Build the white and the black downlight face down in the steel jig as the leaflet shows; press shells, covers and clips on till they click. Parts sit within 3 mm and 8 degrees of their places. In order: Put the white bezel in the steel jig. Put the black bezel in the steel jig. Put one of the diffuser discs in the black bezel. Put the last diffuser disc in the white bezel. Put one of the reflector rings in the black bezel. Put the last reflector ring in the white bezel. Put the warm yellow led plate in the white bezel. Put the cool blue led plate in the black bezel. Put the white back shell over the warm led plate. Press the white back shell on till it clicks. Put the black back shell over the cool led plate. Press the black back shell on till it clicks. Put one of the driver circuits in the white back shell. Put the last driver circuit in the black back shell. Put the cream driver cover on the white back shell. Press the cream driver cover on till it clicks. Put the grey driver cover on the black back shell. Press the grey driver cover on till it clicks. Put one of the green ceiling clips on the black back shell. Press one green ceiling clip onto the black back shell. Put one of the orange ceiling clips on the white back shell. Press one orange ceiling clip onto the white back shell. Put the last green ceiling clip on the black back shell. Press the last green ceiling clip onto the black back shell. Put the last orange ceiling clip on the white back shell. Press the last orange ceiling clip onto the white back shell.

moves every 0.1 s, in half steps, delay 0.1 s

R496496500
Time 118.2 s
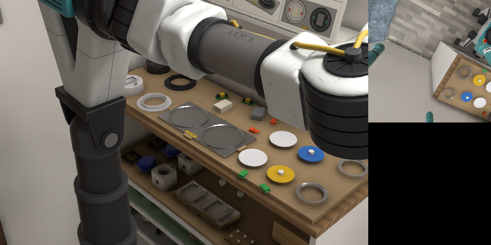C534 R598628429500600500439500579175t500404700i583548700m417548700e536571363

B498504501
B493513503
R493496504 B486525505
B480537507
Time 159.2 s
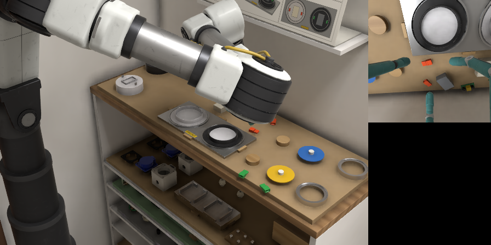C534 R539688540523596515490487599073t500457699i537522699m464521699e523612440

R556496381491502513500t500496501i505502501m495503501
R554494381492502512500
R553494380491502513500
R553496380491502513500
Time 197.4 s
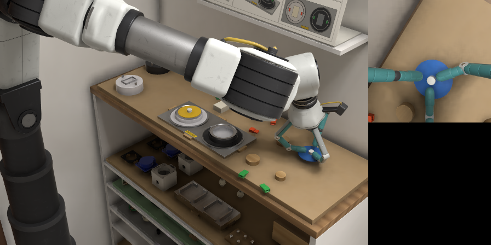C534 R577707515524595521435532431023t500481668i515509668m485509668e522601425

Rm499501500
Rt500505500i496497500m505498500
hold
R498498501t500505500i496497500
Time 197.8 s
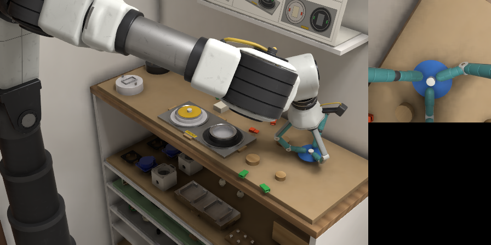C534 R577707515524595521435532431021t500482668i515509667m485508668e522601425

Rt500505500i496498500m504497500
R498498501t500505500i495498500m504497500
Rt500505500i500501500m499500500
Rt500501499i498499499m502499499
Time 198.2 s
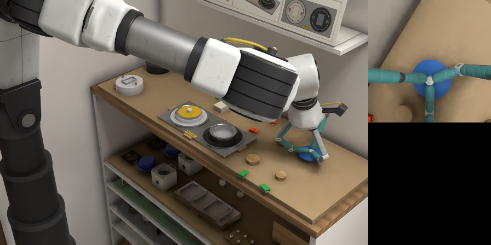C534 R577707515524595521435532431009t500489668i510506668m491505668e522601425

Rt500503497i495497496m505498496
Rt500503497i494496496m506497496
hold
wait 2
R493470503500502500500
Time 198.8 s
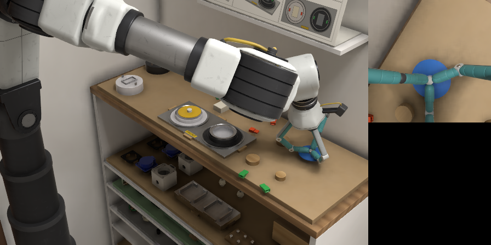C534 R577707515525595521435532431008t500491667i510505667m491505667e522601425

R482446508500506500500
R452436519500518500500
R416450533500532500500
R392470547500542500500
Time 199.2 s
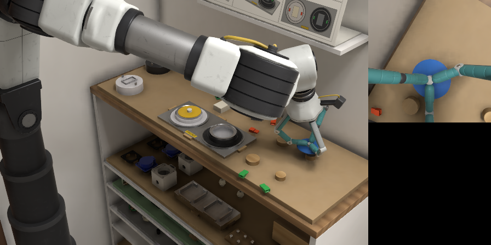C534 R574701516525595520433532433008t500491667i510505667m491505667e521599423

R381486553499548498500
R377494553499550498500
R377496553500550500500e512538560
R377496553500550500500e512542571
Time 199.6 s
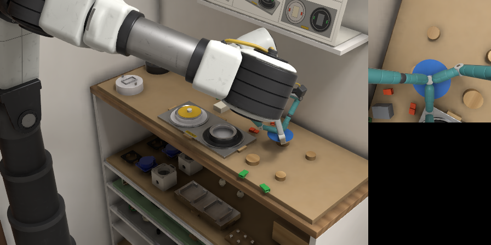C534 R555698524530595512418532454008t500491667i510505667m491505667e522603428

R377498553500550500500e510546581
R381498551498550501500
R388500548498546501500
R413510537500536500500
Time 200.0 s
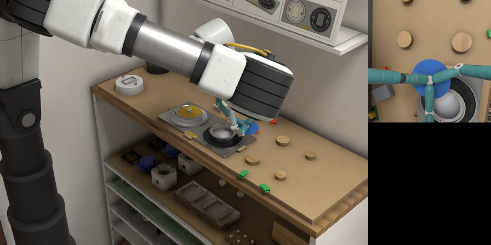C534 R535698532532595503407532480008t500491667i510505667m491505667e524612442

R441520524500524500500
R470516511
R486508504
hold
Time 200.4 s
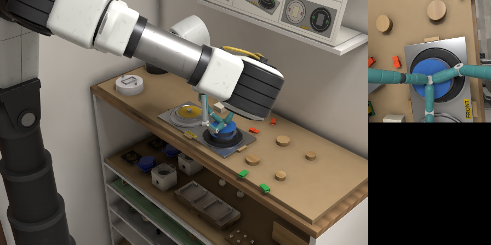C534 R523700537532595497405532496008t500491667i510505667m491505667e523619452

hold
hold
R498512501499500498500
R498524501m505497498
R498524501
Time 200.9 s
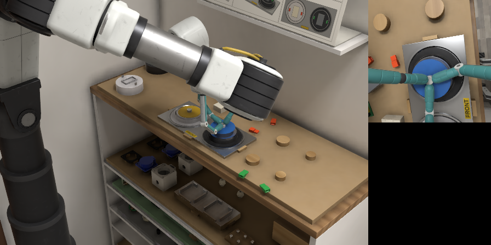C534 R523701537532595497405532497008t500491667i510505667m491505667e523619452

R498514501
hold
R496502500t500503499i496498498m504498499
Rt500501499i498499499m501499499
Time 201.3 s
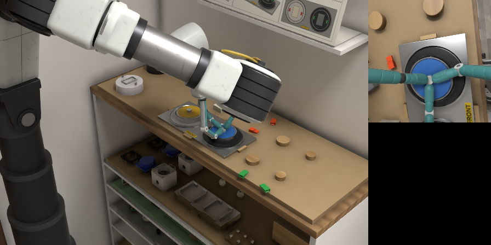C534 R523704537533594497406533496007t500491667i510505667m491505667e522621453

Rt500499500i501500500m500501500
Ri501501500m499501500
Rt500498500i502502500m498502500
Rt500497500i503502500m497502500
Rt500493500i504502500m494503501
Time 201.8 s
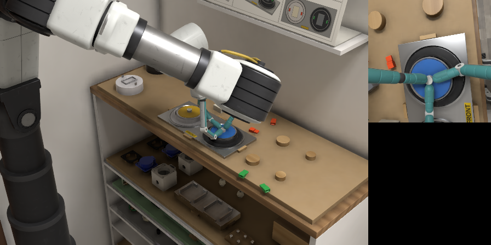C534 R523705537533594497406533496010t500489666i511506667m490505666e522621453

Rt500493501m494504502
Rt500496501i503502501m494504502
Rm495504503
Ri501501500m495504503
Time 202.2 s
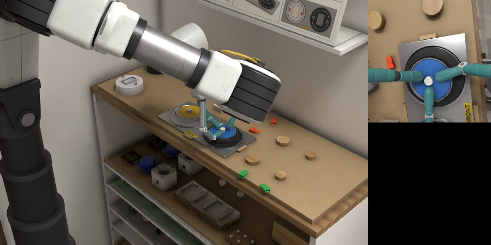C534 R523705537533594497406533497021t500482667i515508667m485508666e522621452

R498500501
Rm496504503
Rm497504504
Rm497504504
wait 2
R496472502m497504504
R494444505
R479416522498496501500m499501502
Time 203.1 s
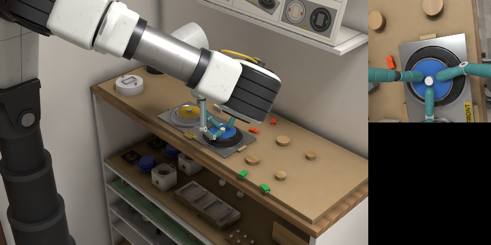C534 R522704537532595497405532496024t500482667i516509667m483510668e522620452

R460410542498492505500m502497498
R437432565497486508500m503497497
R423460583498484510500t500497500i503502500m499499497
R414484591497482512500t500491500i507504500m493504499
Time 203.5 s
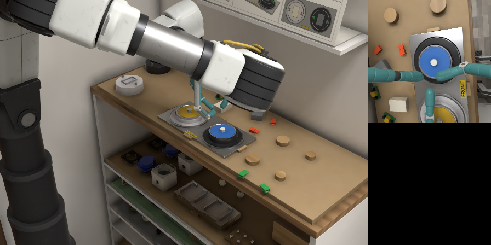C534 R517690543530595498405530492023t500482667i516509667m484510668e524617459

R411492595497482512500t500486505i512507505m488507505
R408496594497480512500t500484520i514508520m486508520e484510601
R408498594499480512500t500485530i514508530m486508530e481508599
R409498596499480513500t500487523i512507523m488507523
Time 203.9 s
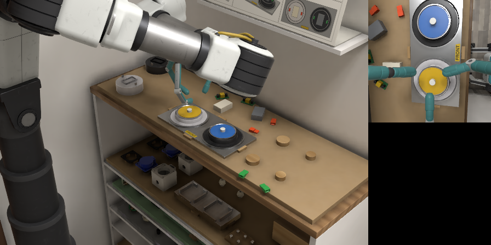C534 R502689559524597499404523481053t500467676i528516676m472516676e522620477

R409498596499480513500t500484510i513508511m487507511
R411496595498482514500t500488502m491505503
R411496595499482513500
R411498595499482513500
